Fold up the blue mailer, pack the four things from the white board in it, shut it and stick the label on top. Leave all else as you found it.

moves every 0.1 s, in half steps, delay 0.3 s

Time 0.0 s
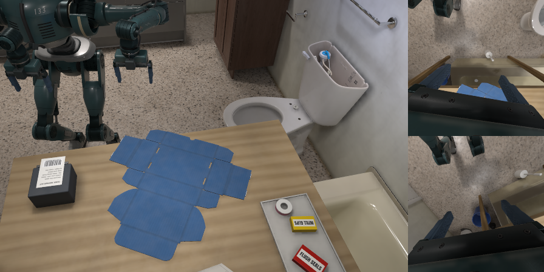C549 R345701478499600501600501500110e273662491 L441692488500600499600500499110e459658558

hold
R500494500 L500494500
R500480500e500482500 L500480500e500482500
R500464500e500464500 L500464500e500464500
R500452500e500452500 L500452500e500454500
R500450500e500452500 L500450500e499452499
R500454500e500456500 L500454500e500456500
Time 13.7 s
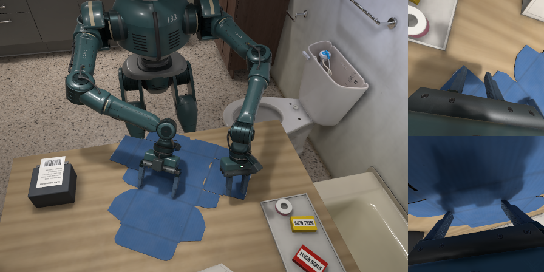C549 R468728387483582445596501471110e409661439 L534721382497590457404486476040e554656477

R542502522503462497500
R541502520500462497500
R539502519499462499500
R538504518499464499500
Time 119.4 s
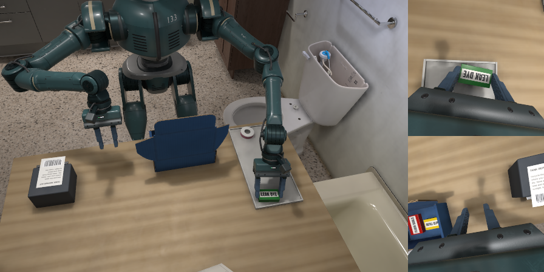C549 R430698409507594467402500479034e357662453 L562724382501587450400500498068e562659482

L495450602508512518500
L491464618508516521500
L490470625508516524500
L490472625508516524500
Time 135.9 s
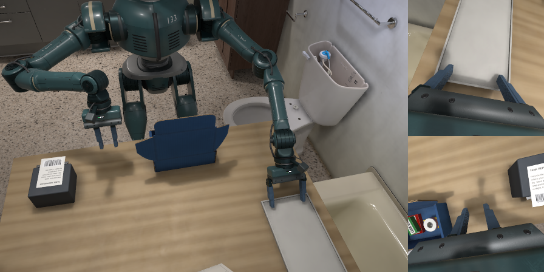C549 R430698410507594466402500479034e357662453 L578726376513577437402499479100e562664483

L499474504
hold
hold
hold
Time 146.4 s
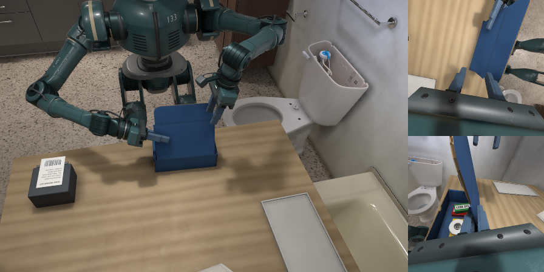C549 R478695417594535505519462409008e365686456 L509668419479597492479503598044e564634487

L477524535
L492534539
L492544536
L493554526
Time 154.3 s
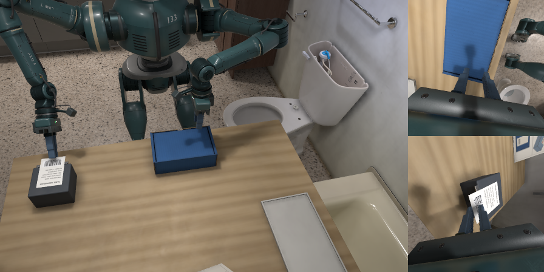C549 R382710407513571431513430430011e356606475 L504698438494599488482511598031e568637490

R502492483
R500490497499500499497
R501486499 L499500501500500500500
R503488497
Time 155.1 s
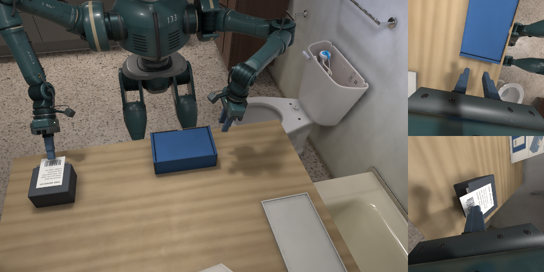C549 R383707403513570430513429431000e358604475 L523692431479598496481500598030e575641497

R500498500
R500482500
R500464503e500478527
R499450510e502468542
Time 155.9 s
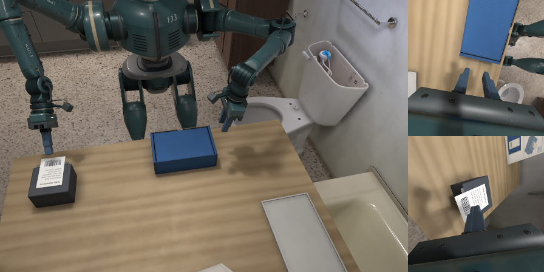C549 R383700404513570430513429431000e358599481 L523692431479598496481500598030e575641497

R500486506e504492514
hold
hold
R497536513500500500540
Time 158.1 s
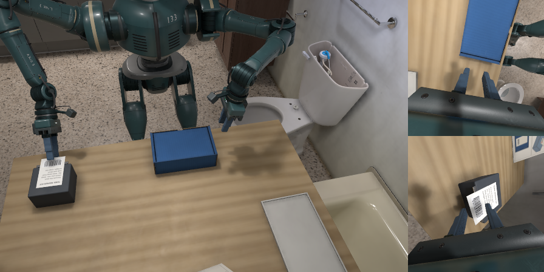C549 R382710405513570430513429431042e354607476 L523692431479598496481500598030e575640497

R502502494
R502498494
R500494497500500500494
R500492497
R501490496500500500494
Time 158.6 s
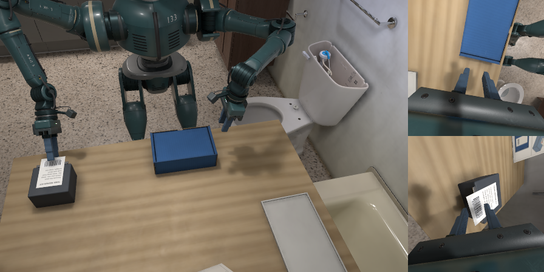C549 R383710405513570430513429431036e354607475 L523692431479598496481500598030e575640497

R501488496
R501488496500500500494
R500492497
R500494497500500500494
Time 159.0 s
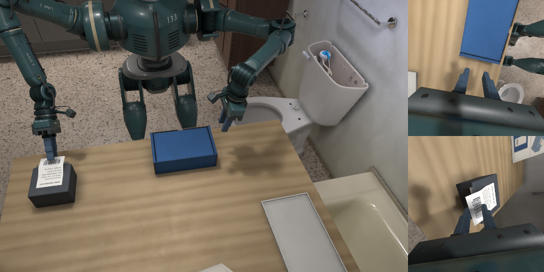C549 R383709404513570430513429431024e355606475 L523692431479598496481500598030e575640497

R501496499
R501498499500500500496
R500500500
R500502500500500500497
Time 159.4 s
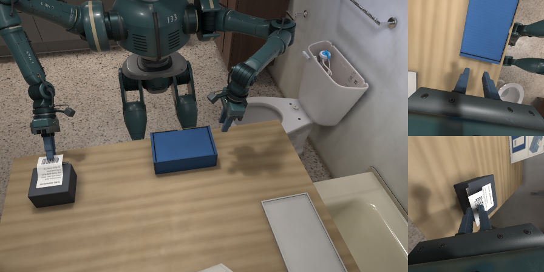C549 R383707403513570430513429431012e356604476 L523692431479598496481500598030e575640497

R499500499
R501492499500500500497
R501484496
R501476496
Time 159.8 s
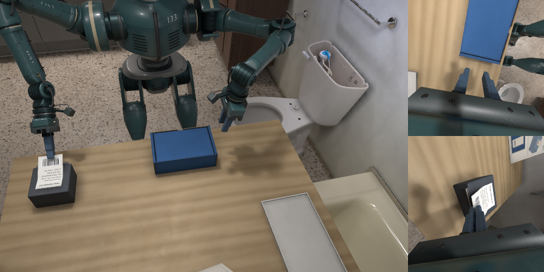C549 R383706403513570430513429431002e356604476 L523692431479598496481500598030e575640497

R500470500
R499462510
R497452519
R495440527
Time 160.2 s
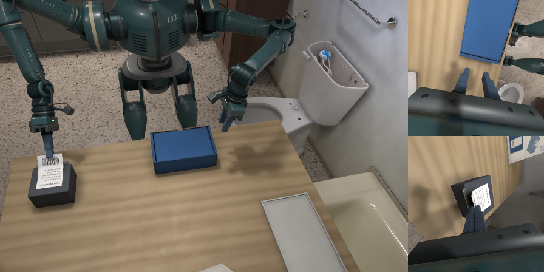C549 R383703402513570430513429431000e357602478 L523692431479598496481500598030e575640497

R495438530
R497460519
hold
hold
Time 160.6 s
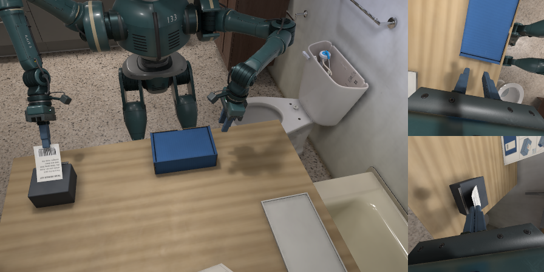C549 R382693406513570430513429431000e360594487 L523692431479598496481500598030e575640497

hold
R501496501497486492500
R500492503492474482500
R499490504489470477500
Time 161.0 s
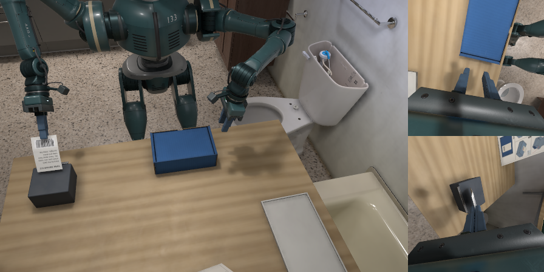C549 R382688408513570430513429431000e361591492 L523692431479598496481500598030e575641497

R502492504487472478500
R506492502485472478500
R503492503485474478500e431620548
R503492503485474478500e450612536
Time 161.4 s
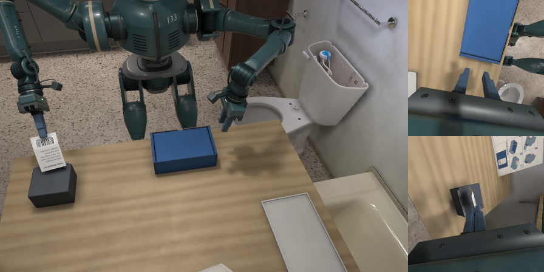C549 R382687409531565430515424436000e344603501 L523692431479598496481500598030e575641497

R504490501483476480500e466596526
R509492502482478478500
R509492505483478477500
R523488507489480474500
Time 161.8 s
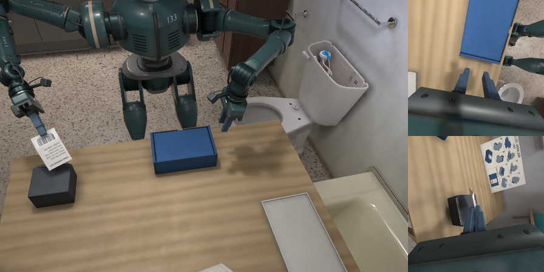C549 R382685410554550432513416448000e328628512 L523692431479598496481500598030e575641497

R542488510500482473500e495546488
R559492512516486479500
R566494513528492487500
R567496514535496494500
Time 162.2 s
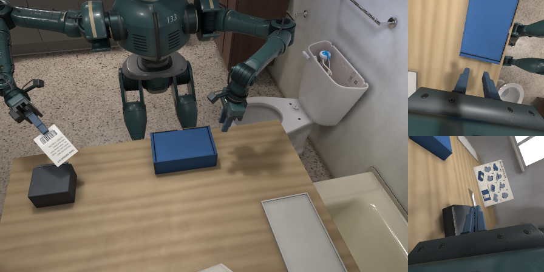C549 R385683411572531438505409460000e325644513 L523692431479598496481500598030e575641497

R569496513538498496500
R567496512540500498500
R567496512540500498500
R566496513540500498500
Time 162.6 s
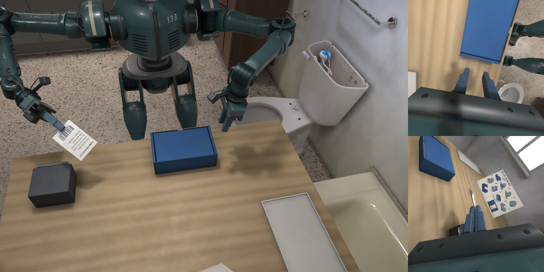C549 R399682414580532449498417445000e325646508 L523692431479598496481500598030e575640497

R566496513540502498500
R566496513540502498500
R567496512540502498500
R573496511538504502500
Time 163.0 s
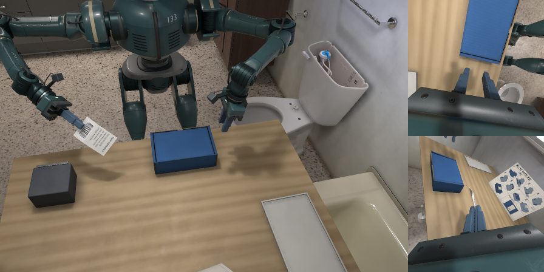C549 R413681416580544460498436423000e326647499 L523692431479598496481500598030e575640497

R583498515533508508500
R592500517519510517500
R593502516504512525500
R584502513489512530500
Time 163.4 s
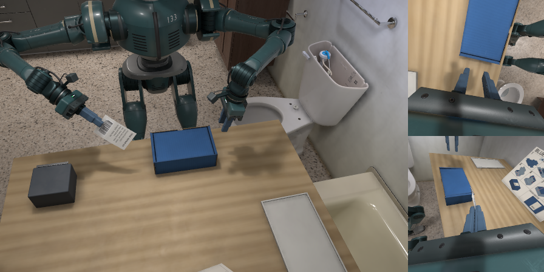C549 R428681419580554473496461408000e331659485 L523692431479598496481500598030e575640497

R571502510481512531500
R566502510479510530500
R566502510478510528500
R567502509476510530500 L500500500
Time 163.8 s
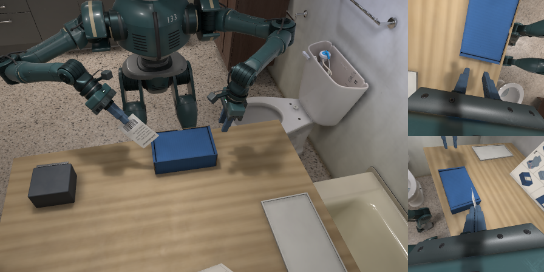C549 R448681422567568471495464407000e345667465 L523692431479598496481500598030e575640497

R564502509478510531500
R566502510478510531500
R567502512478508531500
R567502512478508531500e624458469
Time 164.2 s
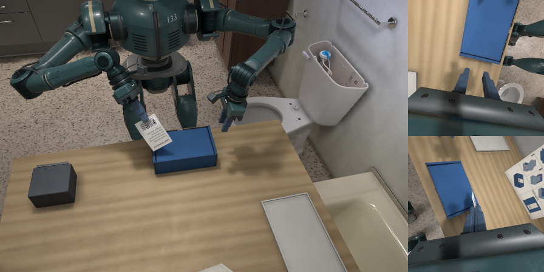C549 R462681424548575454498449414000e365667448 L523692431479598496481500598030e575640497

R566504513479508530500e621442482
R556518509482508524500e597440493
R542538507486506519500e574446501
R523538504492502512500e543468503
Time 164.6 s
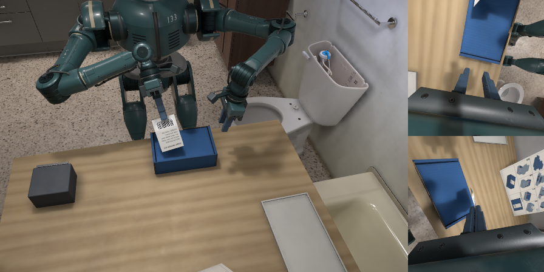C549 R476682426527575439507436424000e392660439 L523692431479598496481500598030e574641497

Re514488502
R500502500
hold
R500500500500500500500
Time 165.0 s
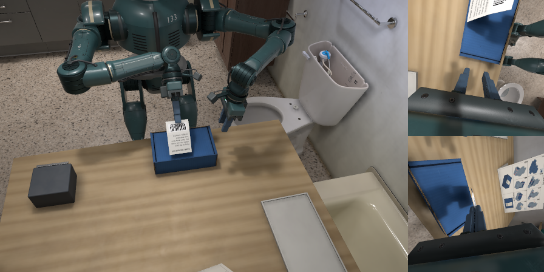C549 R486688428513570430513429431000e409649438 L523692431479598496481500598030e575640497

R500514500
R499534499
R496542507
R496540520e507512501
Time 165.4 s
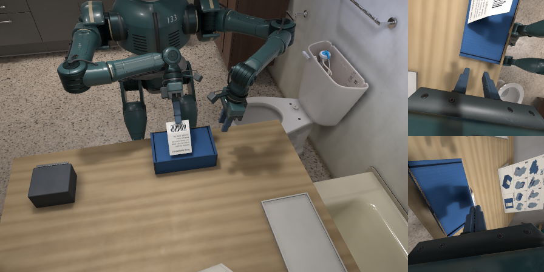C549 R485688428513571430514429431000e409649438 L523692431479598496481500598030e574641497

R495536527e511494502 L475506492500500497500
R495536527e510496501 L444516482498500496500e466494459
R494538522 L422522473498500493500e454492449
R497540519 L418524472498500493500e446496444
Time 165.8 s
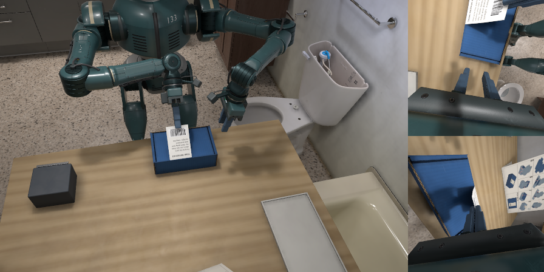C549 R485696429513571430514429431000e409652438 L523692431479598496481500598030e575641497

R498538514 L419524474497500495500e445500448
R498534509 L422524473497500495500
R499522504 L428528479
L435536485500500497500
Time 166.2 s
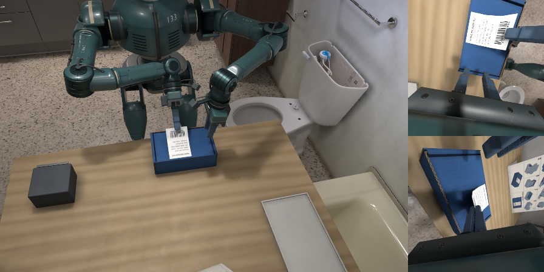C549 R484704434513570430513429431000e411654438 L508696426484599496481501598030e565640487

L447544493499500499500
L453548499
L469544502
R500504500503500500500 L489534501
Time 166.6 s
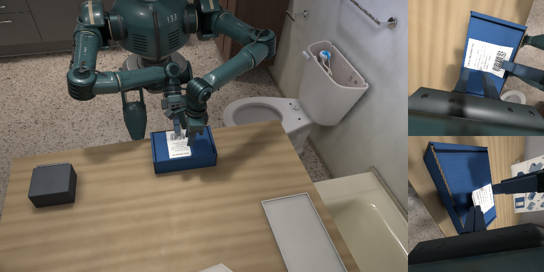C549 R484708436513570430513428431000e412656439 L492702422487599495481503598030e554641477

L499520499
hold
hold
R500504500503500500516
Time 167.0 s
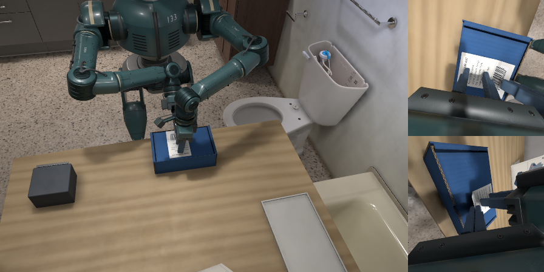C549 R484708436513570430513428431000e412656439 L486711422487599494481503598030e549646474

hold
hold
hold
R499496504
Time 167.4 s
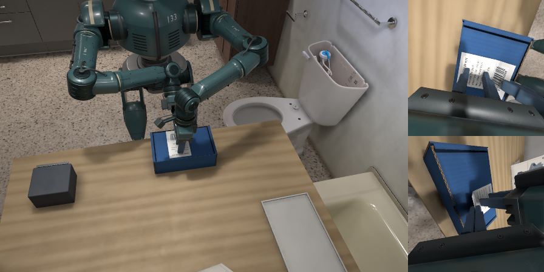C549 R484708436513570430513428431000e412656439 L486711422487599494481503598030e549646474

R497492516e510478501
R495484530e519456503 Le500504500
R491470546e524438506
R480458549501500501500e519424509
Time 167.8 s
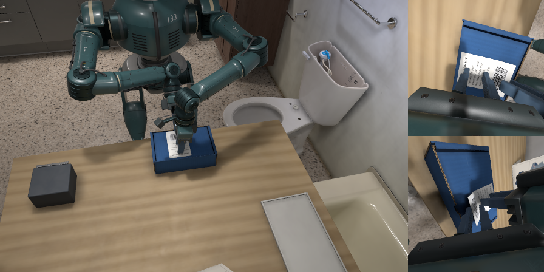C549 R484709436513571431513429431016e412656439 L486711422487599494481503598030e549646474

R457456539506500502500e485428505
R430462521511500502500 L500502500
R406478494516502503500 L500480503
R392490471517502505500 L498462511499500499500
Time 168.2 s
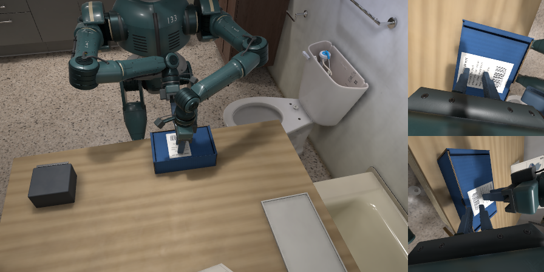C549 R481702445513571431513429431016e416644440 L486711422487599494481503598030e549646474

R387496464520500504500 L495468530494500500500
R387496464519500503500 L491492543493500499500
R389498463517500505500 L494516540494500498500
R400498468517500505500 L495528527496500499500
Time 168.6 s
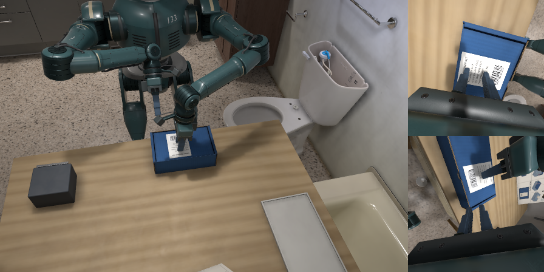C549 R463697445511578438514437424016e395638440 L485707423487599494481504598030e550643475

R444498482 L498532514
R483498493 L500526506
R501500499
hold
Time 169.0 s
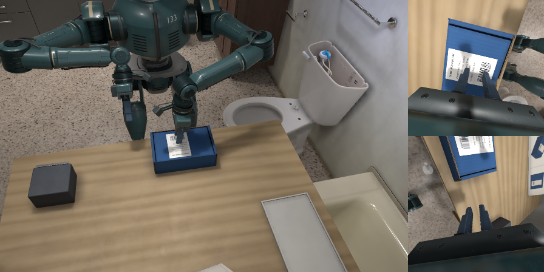C549 R440696438510586450516449416016e362640450 L484709430488599489481509598030e553642477

L501508499
hold
hold
hold
R501502499
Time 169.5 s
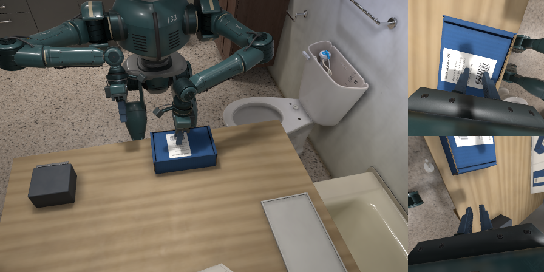C549 R438696437509586451516450415016e359641452 L484711431488599489481509598030e553644477

R500502497
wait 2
L503470503
L512438511e514462515
L535436539e542456537
R501500501 L561460570e570474560
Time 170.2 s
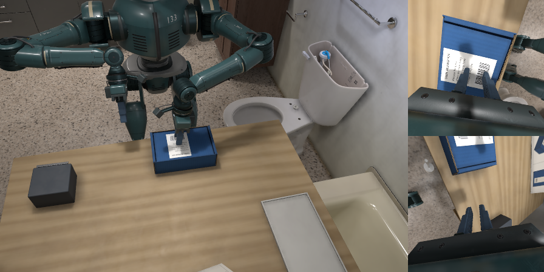C549 R437696437509586451516450415016e359641452 L484711431488599489481508598030e553644477

L579482589e587494577
L582494594e589502590
L584500598e582504600
L578502590
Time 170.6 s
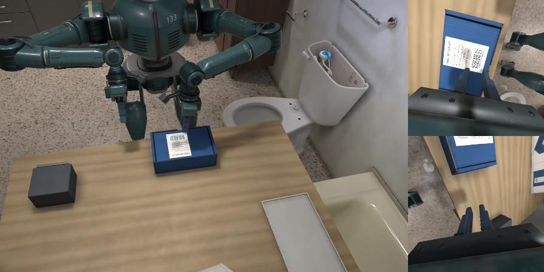C549 R437696437509586451516450415016e359641452 L491700439488599489481509598030e562637484

L550500558503500500500
hold
hold
hold
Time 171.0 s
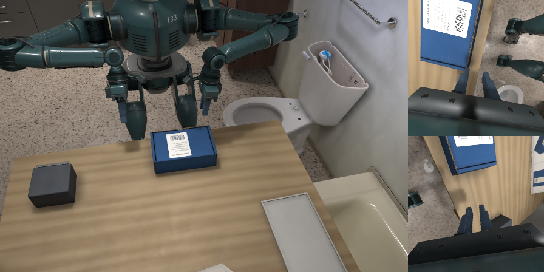C549 R438696437509586451516450415016e359641452 L509700459488599488481510598030e579638505

L479478511496524504500
L457452521489548509500
L448440526485558511500
L450446523485554511500
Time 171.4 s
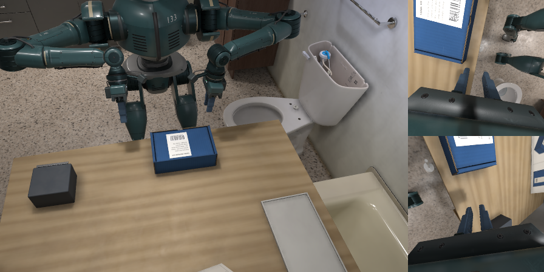C549 R438696437509586451516450415016e359641452 L511700462488599489481508598030e581638508

L470468513491532508500
L489488506497512503500
hold
hold
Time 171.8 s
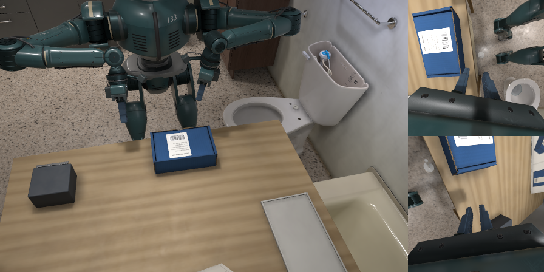C549 R438696437509586451516450415016e359641452 L501689466477596486517518597030e581636509

hold
hold
hold
hold
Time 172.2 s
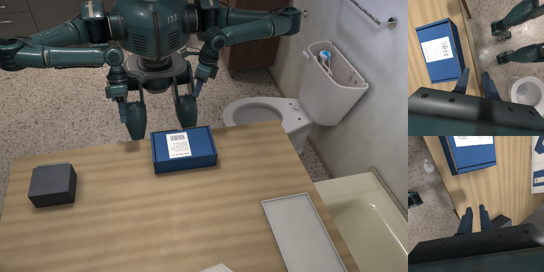C549 R438696437509586451516450415016e359641452 L500687467475596486522519596030e581636509

hold
hold
hold
hold
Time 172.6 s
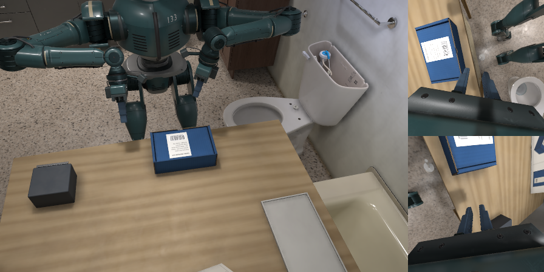C549 R438696437509586451516450415016e359641452 L500687467475596486522519596030e581636509

hold
hold
hold
hold
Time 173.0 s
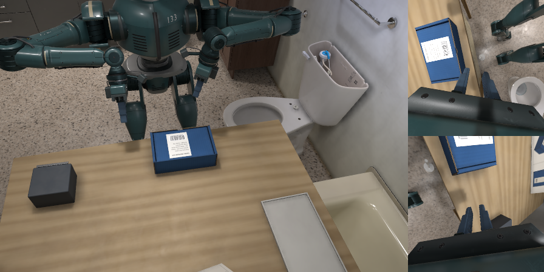C549 R438696437509586451516450415016e359641452 L500687467475596487522519596030e581636509

done
